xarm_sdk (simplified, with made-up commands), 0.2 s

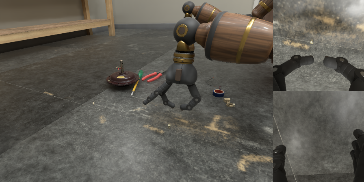R 619 -237 121, 0 0 -100, 0 100 0, 126, tips 0 -75 145, 23 74 147, 0 74 147, -23 74 147. L 434 503 76, 1 21 -98, -100 -8 -3, 16, tips 0 18 129, 23 -103 129, 0 -16 131, -23 -101 131. Camera 289 977 374, 47 -77 -43, -86 -50 -6
right.set_servo_cartesian([618.9, -236.7, 120.7, -180.0, 0.1, -180.0])
right.set_gripper_position(850)
right.move_thumb(0.0, -75.3, 145.1)
right.move_index(23.0, 73.6, 146.7)
right.move_middle(0.0, 73.6, 146.7)
right.move_ring(-23.0, 73.6, 146.7)
left.set_servo_cartesian([433.6, 502.9, 75.9, -178.2, 11.8, -85.0])
left.set_gripper_position(106)
left.move_thumb(0.0, 17.8, 129.1)
left.move_index(23.0, -102.9, 128.8)
left.move_middle(0.0, -15.6, 130.6)
left.move_ring(-23.0, -100.7, 130.9)

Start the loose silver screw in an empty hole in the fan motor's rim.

right.set_servo_cartesian([618.9, -236.7, 120.4, -180.0, 0.1, -180.0])
left.set_servo_cartesian([446.9, 507.9, 52.4, -178.1, 11.9, -85.0])
left.set_gripper_position(108)
left.move_thumb(0.0, 17.2, 128.6)
left.move_index(23.0, -102.9, 128.9)
left.move_middle(0.0, -16.5, 130.5)
left.move_ring(-23.0, -103.6, 128.0)
